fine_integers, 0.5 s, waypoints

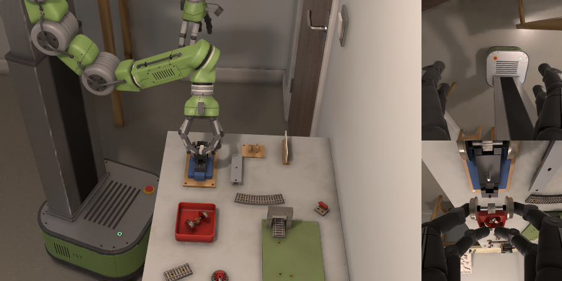R 545 -249 102, 19 -52 -83, 94 33 1, 50, tips 18 -33 146, 18 33 146, -18 11 141, -18 -11 141. L 350 169 160, 0 0 -100, 0 -100 0, 126, tips 18 74 147, 18 -74 147, -18 -74 147, -18 74 147. Base. Camera 982 -1266 1148, -28 69 -67, 93 38 1
54451,-24900,10237,15127,21357,-4540,5016,1830,-3288,14642,1842,3328,14627,-1842,1120,14123,-1842,-1118,14124,34980,16903,16004,31409,0,-31,12610,1842,7401,14657,1842,-7407,14654,-1842,-7407,14654,-1842,7409,14653,0,0,0

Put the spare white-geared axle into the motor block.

54305,-25155,8784,15127,21253,-4630,3527,1830,-1579,14236,1842,1024,14031,-1842,1111,14127,-1842,-1037,14084,35025,16911,15987,31415,-1,-6,12610,1842,7401,14657,1843,-7408,14654,-1842,-7407,14654,-1842,7409,14653,9,22,-1
